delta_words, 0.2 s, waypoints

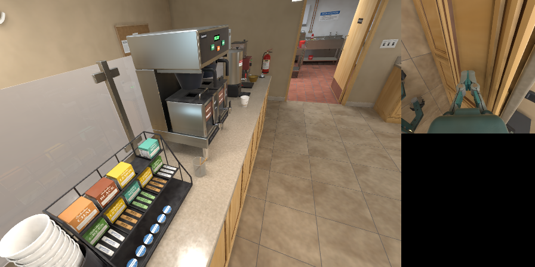R -696 1030 3235, -67 68 31, -62 -74 27, 0. Base. Camera 1800, -5 55 83, 100 9 0

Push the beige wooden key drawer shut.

R left 44 away 21 tipright 1 B500500500
